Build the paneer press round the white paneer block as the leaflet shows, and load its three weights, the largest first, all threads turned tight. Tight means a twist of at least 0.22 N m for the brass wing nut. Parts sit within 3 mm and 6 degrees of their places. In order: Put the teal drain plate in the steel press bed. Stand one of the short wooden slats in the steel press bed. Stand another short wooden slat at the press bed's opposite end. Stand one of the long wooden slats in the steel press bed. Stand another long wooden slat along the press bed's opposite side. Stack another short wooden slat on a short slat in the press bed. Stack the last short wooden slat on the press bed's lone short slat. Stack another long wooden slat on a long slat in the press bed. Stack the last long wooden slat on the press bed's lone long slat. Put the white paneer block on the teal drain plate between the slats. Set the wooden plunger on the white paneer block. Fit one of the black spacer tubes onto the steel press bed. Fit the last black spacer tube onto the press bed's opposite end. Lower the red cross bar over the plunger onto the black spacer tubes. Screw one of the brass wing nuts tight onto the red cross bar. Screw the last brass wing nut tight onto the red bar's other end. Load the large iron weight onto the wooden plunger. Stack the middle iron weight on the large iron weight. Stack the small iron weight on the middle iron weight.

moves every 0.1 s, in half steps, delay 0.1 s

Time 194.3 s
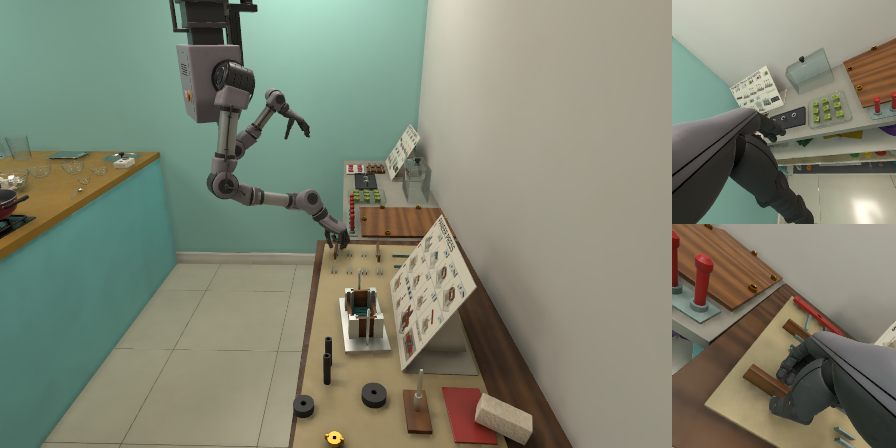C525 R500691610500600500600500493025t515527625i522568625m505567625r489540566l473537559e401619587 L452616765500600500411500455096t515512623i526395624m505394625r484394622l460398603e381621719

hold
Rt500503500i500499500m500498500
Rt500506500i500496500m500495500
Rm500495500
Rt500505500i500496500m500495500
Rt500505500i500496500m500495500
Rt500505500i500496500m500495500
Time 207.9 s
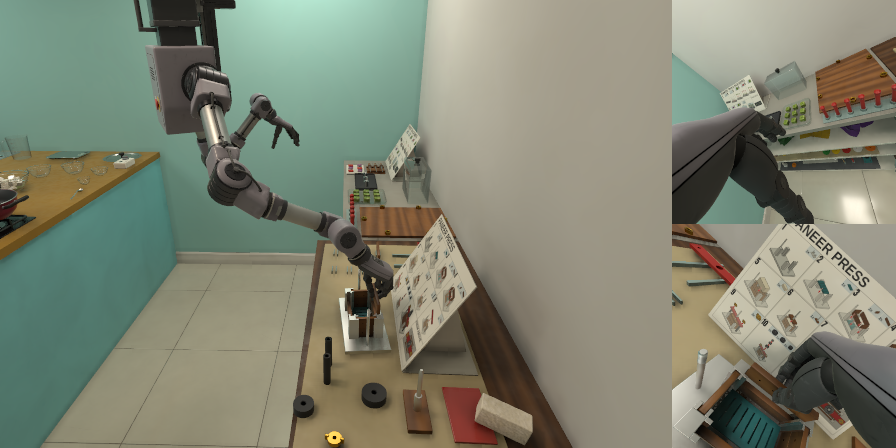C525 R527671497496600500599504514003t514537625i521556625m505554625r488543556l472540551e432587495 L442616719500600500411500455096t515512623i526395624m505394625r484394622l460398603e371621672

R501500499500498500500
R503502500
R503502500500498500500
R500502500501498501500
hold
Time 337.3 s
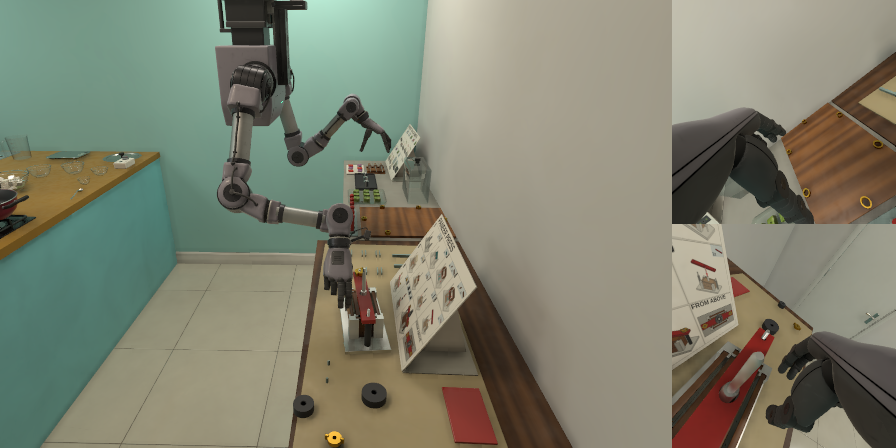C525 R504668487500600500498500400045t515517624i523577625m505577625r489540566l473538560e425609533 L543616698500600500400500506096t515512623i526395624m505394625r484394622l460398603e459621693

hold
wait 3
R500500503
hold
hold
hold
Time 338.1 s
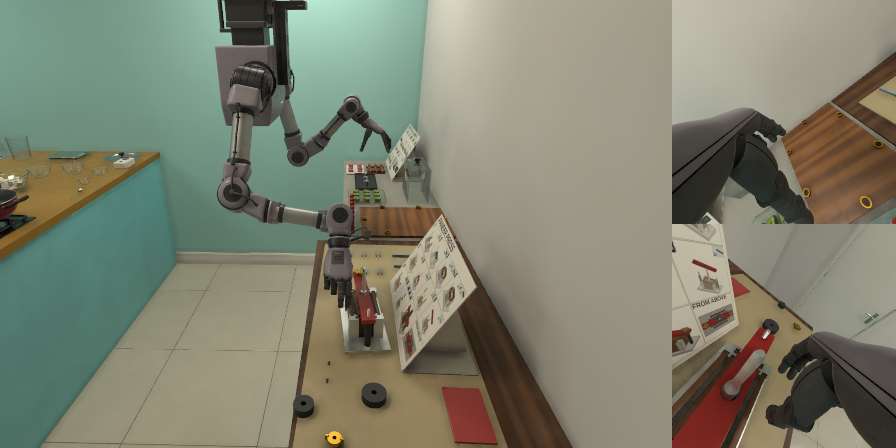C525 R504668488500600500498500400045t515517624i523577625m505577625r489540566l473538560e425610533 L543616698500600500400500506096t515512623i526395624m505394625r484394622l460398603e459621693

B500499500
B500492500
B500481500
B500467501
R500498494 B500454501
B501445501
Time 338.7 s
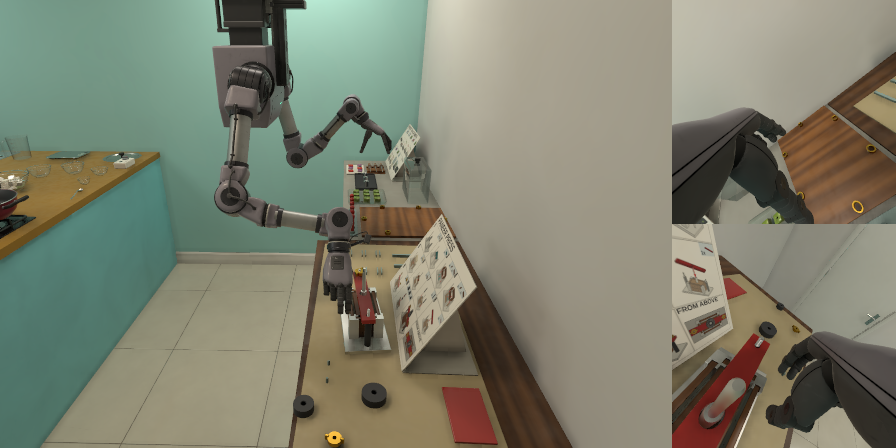C525 R504668479500600500499500400045t515517624i523577625m505577625r489540566l473538560e425610526 L543616689500600500400500505096t515512623i526395624m505394625r484394622l460398603e459621686

B501440500
B501436501
B500436501
B500440501
B500447501
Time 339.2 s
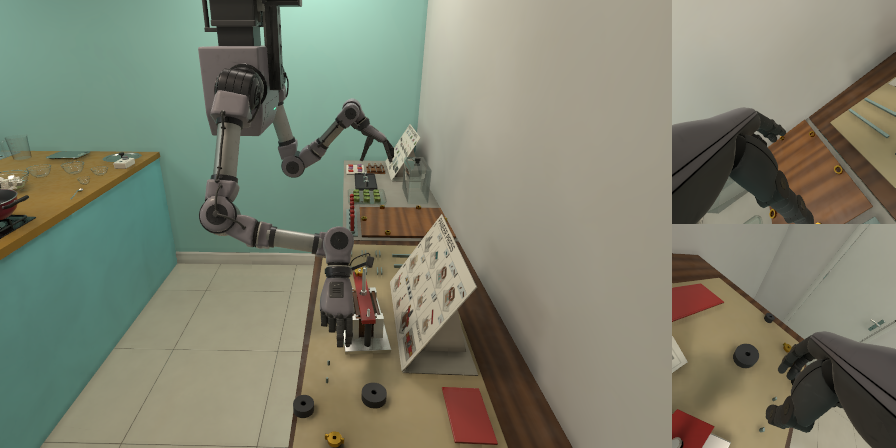C525 R503667442500600500499500400045t515517624i523577625m505577625r489540566l473538560e423610488 L541616653500600500400500505096t515512623i526395624m505394625r484394622l460398603e457621648

B500455501
B500467500
B500481500
hold
hold
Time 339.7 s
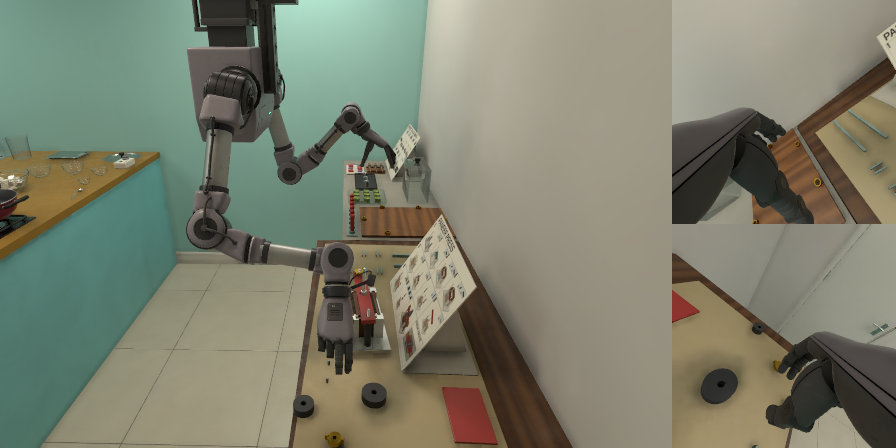C525 R502667427500600500499500400045t515517624i523577625m505577625r489540566l473538560e423610473 L540616638500600500400500505096t515512623i526395624m505394625r484394622l460398603e456621633

hold
hold
hold
hold
R498508486500502500500
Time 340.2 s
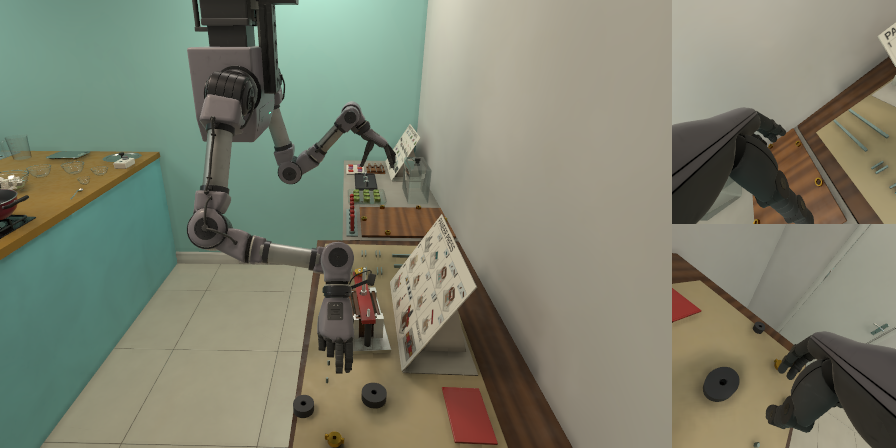C525 R502668429500600500499500400045t515517624i523577625m505577625r489540566l473538560e423610474 L540616639500600500400500505096t515512623i526395624m505394625r484394622l460398603e456621634

R497516470500506500500
R493526449500510500500
R492532436500514500500
R491538423500516500500
R492542418500516500500
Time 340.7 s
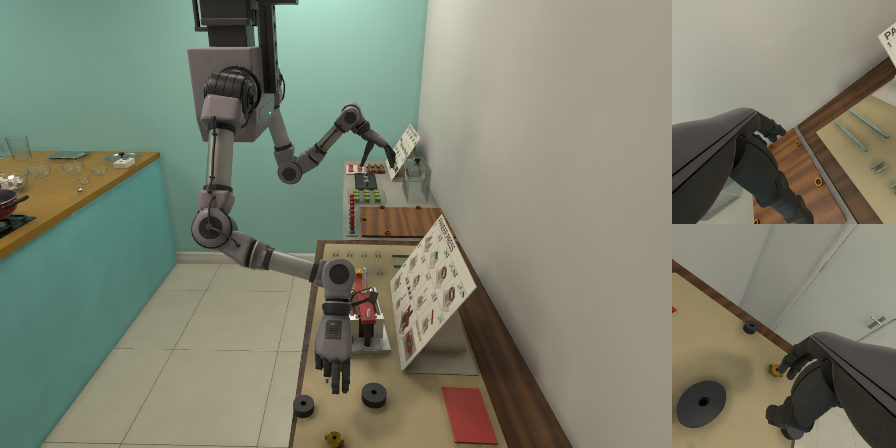C525 R501675415500600501489501401045t515517624i523577625m505577625r489540566l473538560e429608470 L540616639500600500400500505096t515512623i526395624m505394625r484394622l460398603e456621634

R490538422499514499500
R491536429497514500500
R493526446497512500500
R497518465
R498508483500504500500
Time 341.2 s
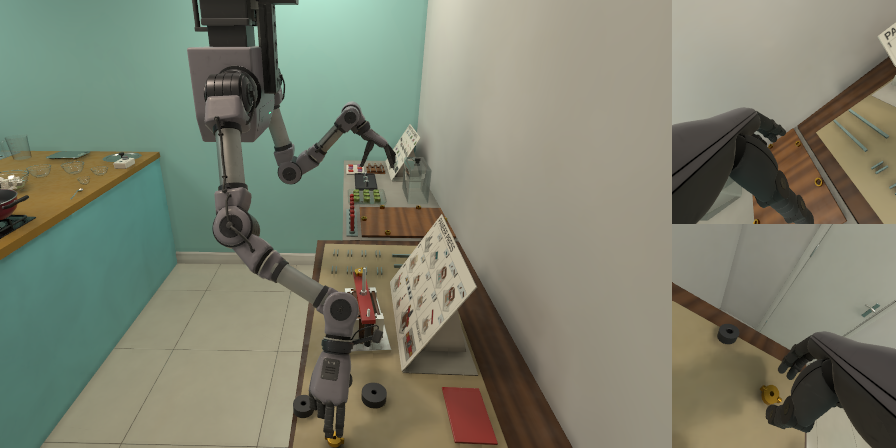C525 R499683399500600500479500402045t515517624i523577625m505577625r489540566l473538560e441606469 L540616639500600500400500505096t515512623i526395624m505394625r484394622l460398603e456621634

R499504496500502500500
hold
hold
hold
hold
R497512500500502500500
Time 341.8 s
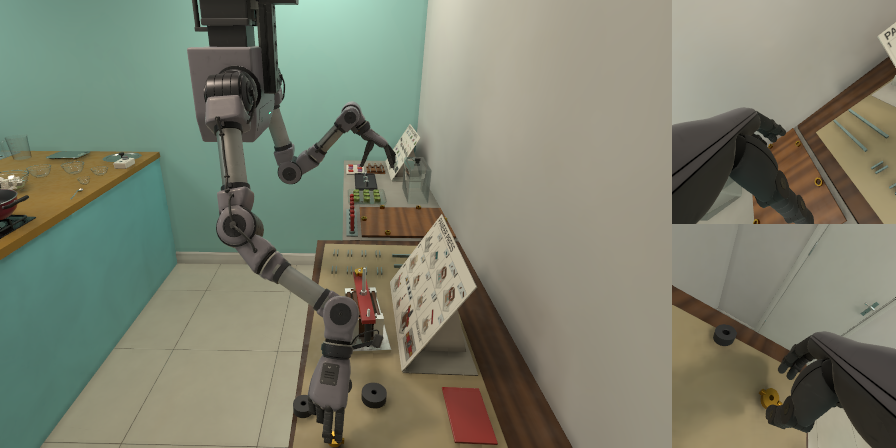C525 R499683398500600500478500402045t515517624i523577625m505577625r489540566l473538560e442606469 L540616639500600500400500505096t515512623i526395624m505394625r484394622l460398603e456621634

R493526501497504500500
R493536501497504500500
R494540500500504500500
R499534499
R500528500
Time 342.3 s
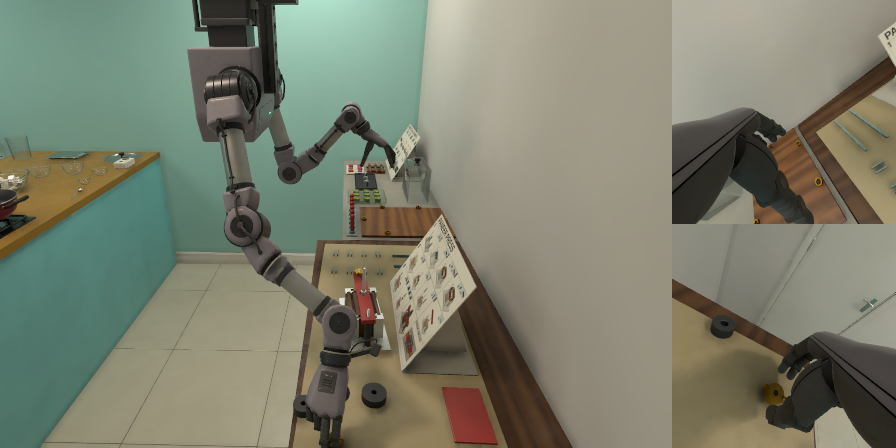C525 R498690398500600500476500403045t515517624i523577625m505577625r489540566l473538560e447607472 L540616639500600500400500505096t515512623i526395624m505394625r484394622l460398603e456621634

R499516501
hold
hold
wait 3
R500500503
hold
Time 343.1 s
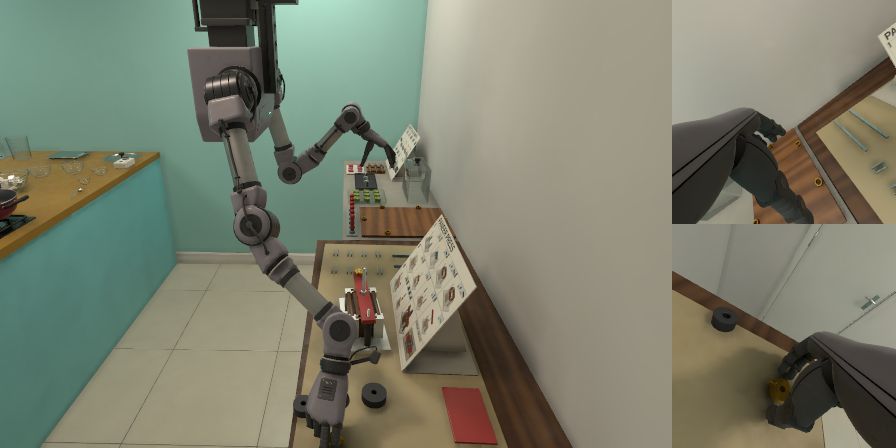C525 R497694398500600500475500403045t515517624i523577625m505577625r489540566l473538560e451607473 L540616639500600500400500505096t515512623i526395624m505394625r484394622l460398603e456621634

hold
hold
Rt500502500m500498500
Rt500505500i500496500m500495500
Rt500508500i499493500m500492500
Rt500510500i499490500m500490500
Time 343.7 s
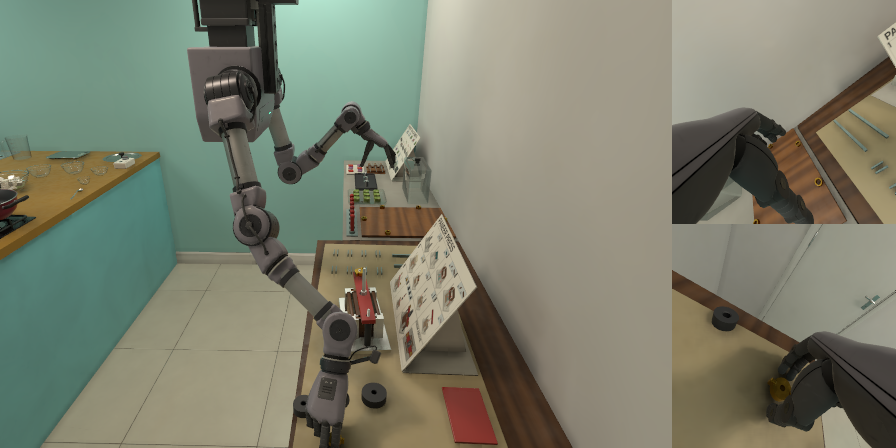C525 R497694399500600500475500403037t515521624i523573625m505572625r489540566l473538560e451607473 L540616639500600500400500505096t515512623i526395624m505394625r484394622l460398603e456621634

Rt500510500i499490500m500493500
Rt500503500i500497500m500495500
Rt500498500i500499500m500500499
Rt501511497i500496499m500494498r500500499l500500499
Rt502523493i499490498m500490496r500500497l500500497
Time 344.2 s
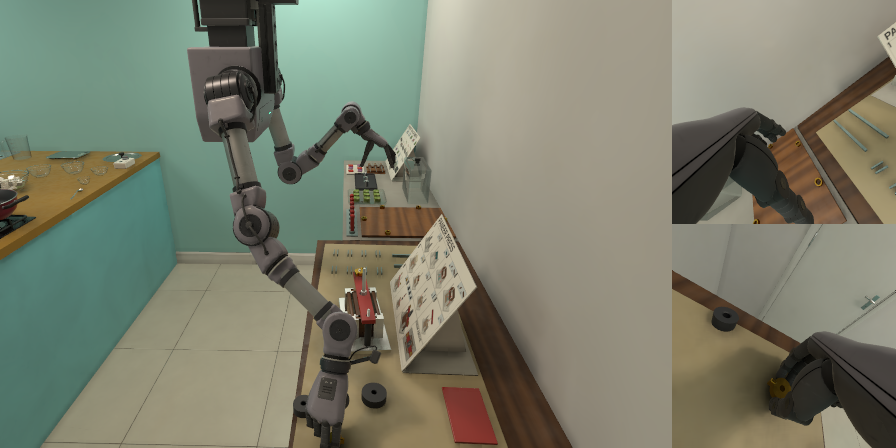C525 R497694399500600500475500403024t515527624i522566625m505566625r489540566l473538559e451607473 L540616639500600500400500505096t515512623i526395624m505394625r484394622l460398603e456621634

Ri499490497m500489496
R501496499t502521493i499489497m500488496r500500497l500500498
R501482499r500500497l500500498
R499468499l500500498
R499462499t502519494i499490497m500489496r500500497l500500498
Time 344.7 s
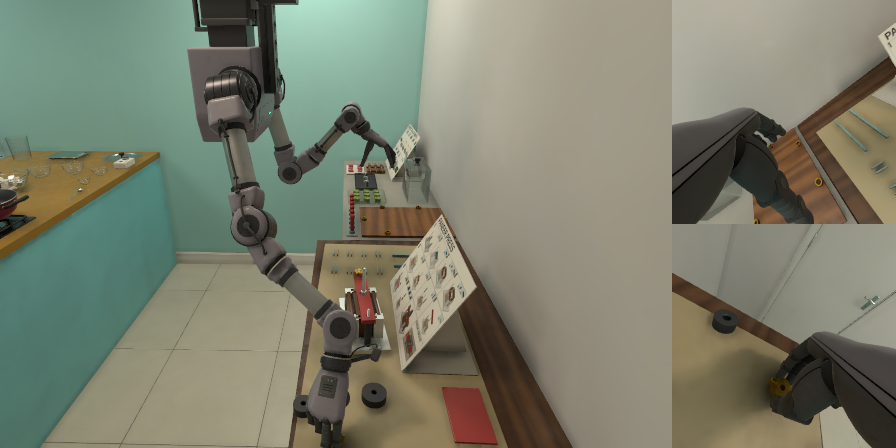C525 R498690399500600499475499403021t515529624i522566625m505566625r489540561l473538555e447608472 L540616639500600500400500505096t515512623i526395624m505394625r484394622l460398603e456621634

R500466500
R501478501t502521493i499489497m500488495r500501497l500501498
hold
hold
Rt502520494i499490497r500501499l500501498
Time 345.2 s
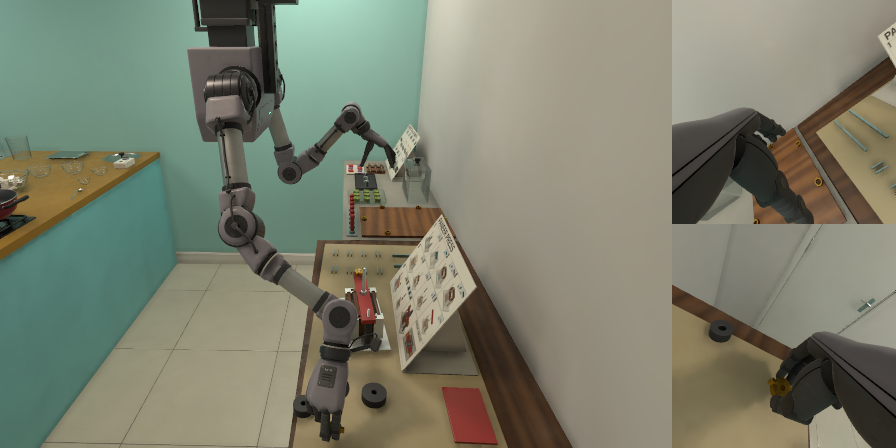C525 R497686399500600500475500403021t515529624i522565625m505565625r488541557l473539553e443607470 L540616639500600500400500505096t515512623i526395624m505394625r484394622l460398603e456621634

hold
hold
R504496510500488500500t502519494i499491497m500490496r500502499l500501499
R508490520500474500500t502518494
R510484534500458500500
R513480546500446500500
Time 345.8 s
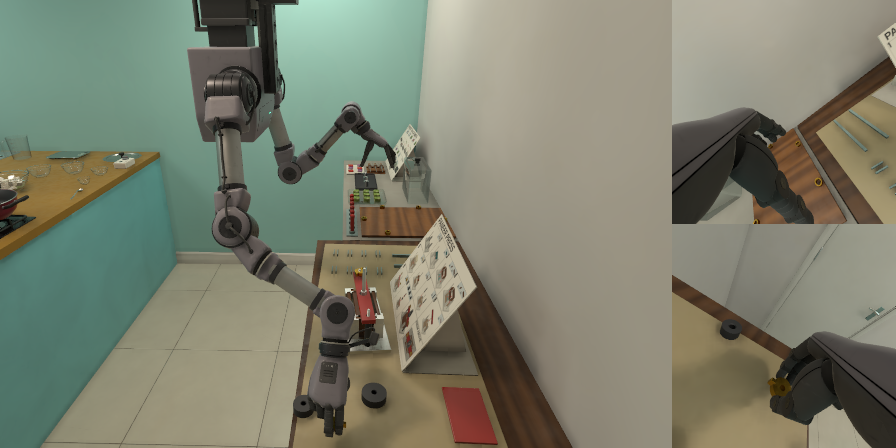C525 R499684401500600499487499401021t515529624i522565625m505565625r488543556l472540551e439607470 L540616639500600500400500505096t515512623i526395624m505394625r484394622l460398603e456621634

R515478554500438500500t502519494
R516476556500436500500
R519474556500434500500t502520494m500489496
R518476554501434499500
R518476554501432499500
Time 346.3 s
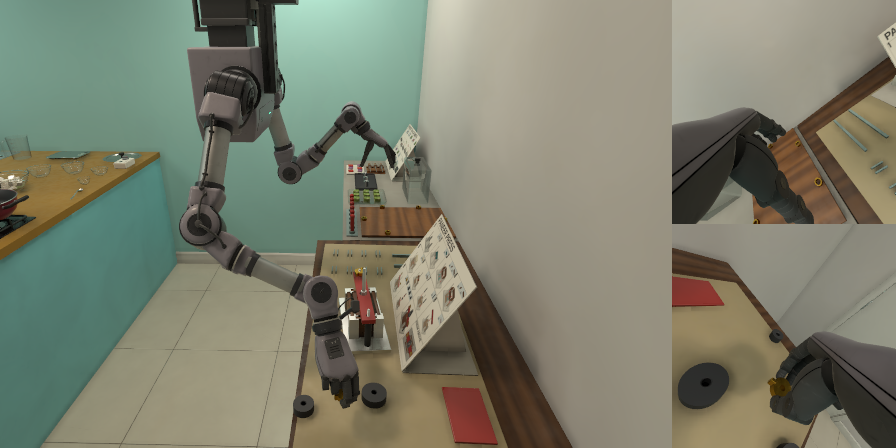C525 R503678415500600499541499409021t515529624i522565625m505565625r488543556l472540551e421605467 L540616639500600500400500505096t515512623i526395624m505394625r484394622l460398603e456621634

R518476557500432500500
R518476557500434500500
R518474557503434500500
R518474554503434500500
R519474553501434499500
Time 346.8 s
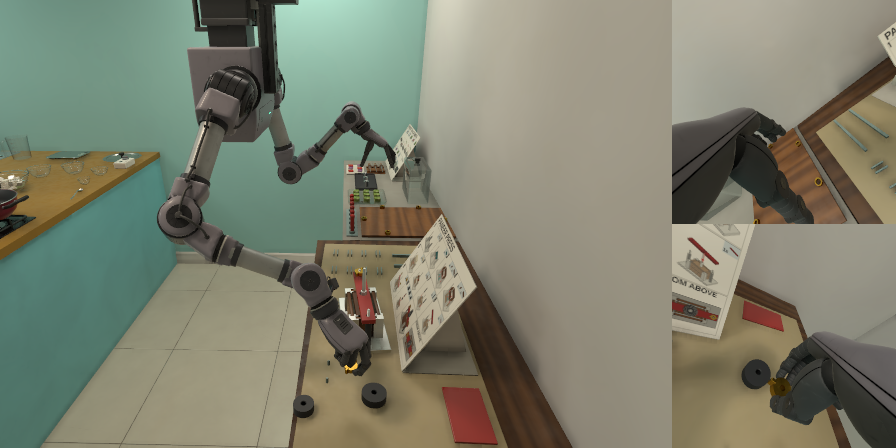C525 R507672430500600499585500448021t515529624i522565625m505565625r488543556l472540551e411598462 L540616639500600500400500505096t515512623i526395624m505394625r484394622l460398603e456621634

R519474556500432500500
R518474554500432500500
R518474554500434500500
R518476554503434500500
R518474554503434500500
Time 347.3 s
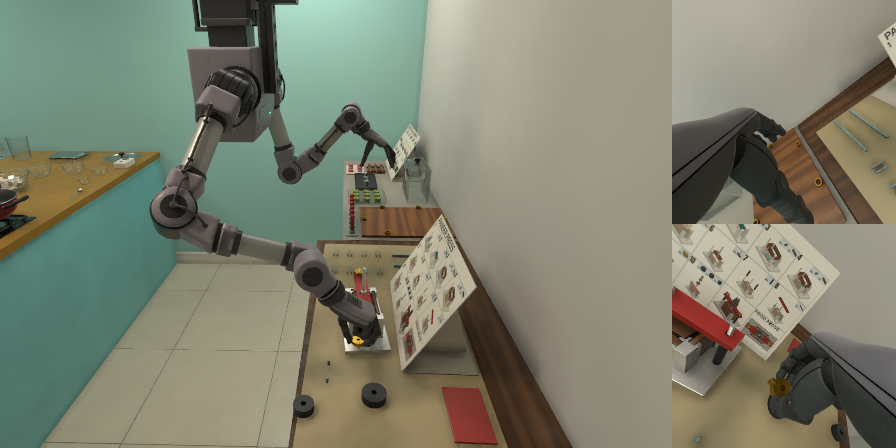C525 R512666444501600498600499505021t515529624i522565625m505565625r488543556l472540551e411591455 L540616639500600500400500505096t515512623i526395624m505394625r484394622l460398603e456621634

R519472556501432499500
R518474554500434500500
R519476556501436501500
R521474554501434501500
R521474554503434500500
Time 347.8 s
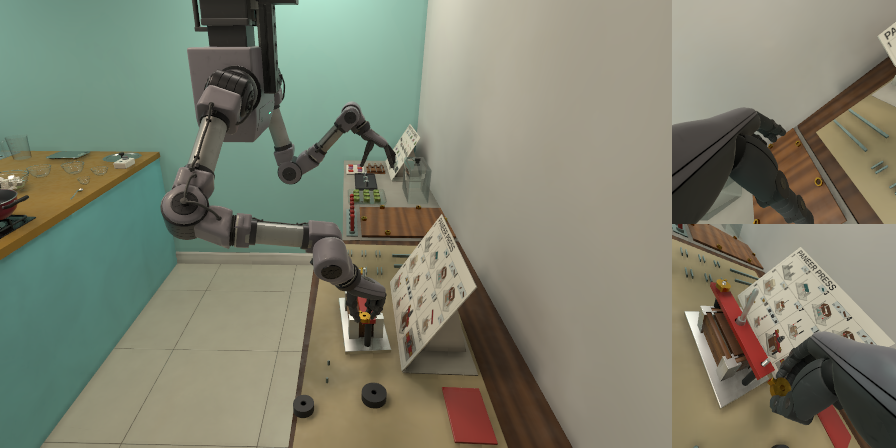C525 R517659461501600499576500565021t515529624i522565625m505565625r488543556l472540551e421590452 L540616639500600500400500505096t515512623i526395624m505394625r484394622l460398603e456621634

R518478552503436500500
R517484547500444500500
R510506531500462500500
R505524514
R500524503501496501500
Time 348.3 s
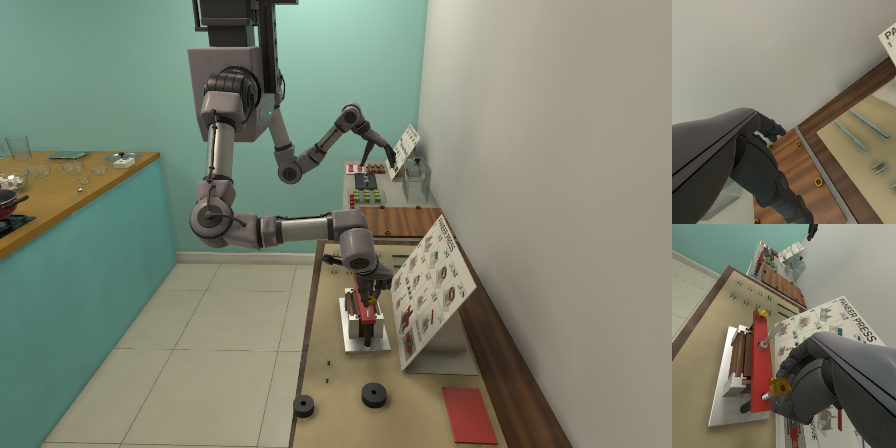C525 R520659470502600500545499589021t515529624i522565625m505565625r488543556l472540551e432599459 L540616639500600500400500505096t515512623i526395624m505394625r484394622l460398603e456621634

hold
hold
hold
R499504499
R497508497
R497508497
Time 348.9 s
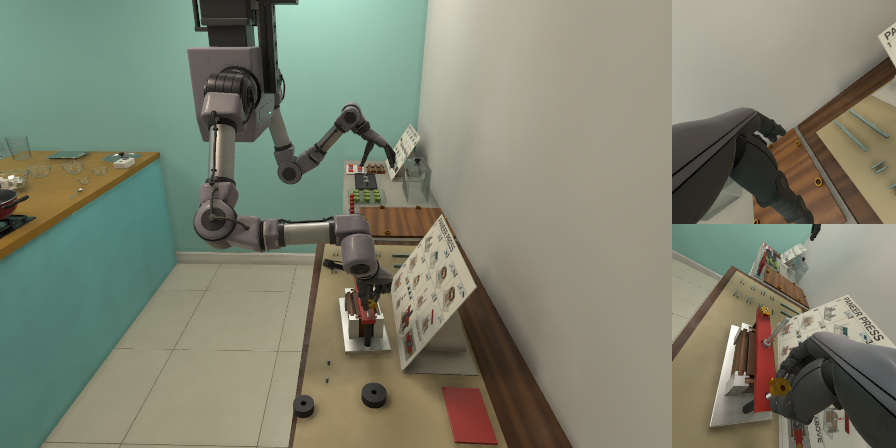C525 R520660470502600500545499590021t515529624i522565625m505565625r488543556l472540551e432600460 L540616639500600500400500505096t515512623i526395624m505394625r484394622l460398603e456621634

R500506500
R501508499
R500510500
R500506500
hold
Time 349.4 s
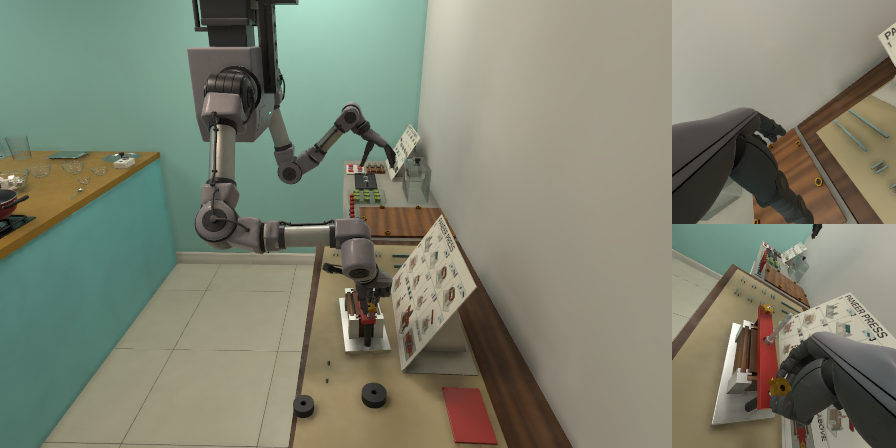C525 R519662470502600500545499590021t515529624i522565625m505565625r488543556l472540551e433601461 L540616639500600500400500505096t515512623i526395624m505394625r484394622l460398603e456621634

hold
R500500500
hold
R500506500500502500500
R500512500
R499514501
R500510500500506500500
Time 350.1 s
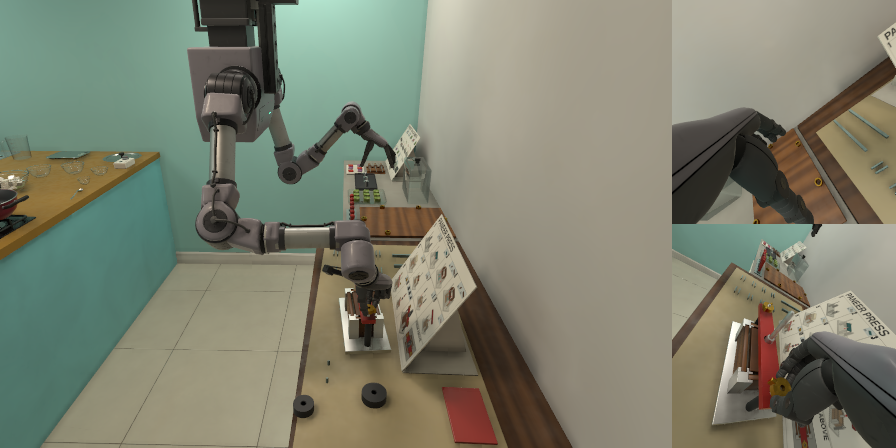C525 R519664470502600500545499589021t515529624i522565625m505565625r488543556l472540551e433602462 L540616639500600500400500505096t515512623i526395624m505394625r484394622l460398603e456621634

R500506500500538500500
R500504500499574501500
R499504501500594500500
R499502501501598499500
R499502501500598497500
